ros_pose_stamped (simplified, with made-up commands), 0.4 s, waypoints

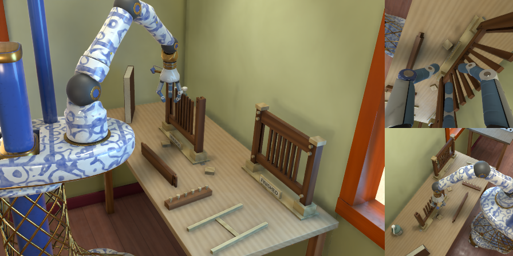R 455 345 952, 3 6 -100, 98 20 5, 44, tips 0 -30 147, 26 15 147, -26 15 147. Base. Camera -12 -1296 1635, 30 85 -44, 95 -32 4
pose: {position: {x: 0.4548, y: 0.3455, z: 0.9524}, orientation: {x: -0.632, y: -0.774, z: -0.034, w: 0.006}}
gripper: {position: 0.0436}
thumb: {thumb_x: 0.0000, thumb_y: -0.0299, thumb_z: 0.1469}
index: {index_x: 0.0259, index_y: 0.0147, index_z: 0.1469}
middle: {middle_x: -0.0257, middle_y: 0.0150, middle_z: 0.1469}
base: {forward: 0.0000, left: 0.0000, turn_left: 0.000}

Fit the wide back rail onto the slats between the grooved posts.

pose: {position: {x: 0.4026, y: 0.2345, z: 0.8429}, orientation: {x: -0.626, y: -0.780, z: -0.012, w: -0.010}}
gripper: {position: 0.0437}
thumb: {thumb_x: 0.0000, thumb_y: -0.0293, thumb_z: 0.1469}
index: {index_x: 0.0254, index_y: 0.0146, index_z: 0.1469}
middle: {middle_x: -0.0253, middle_y: 0.0148, middle_z: 0.1469}
base: {forward: 0.0000, left: 0.0002, turn_left: 0.000}
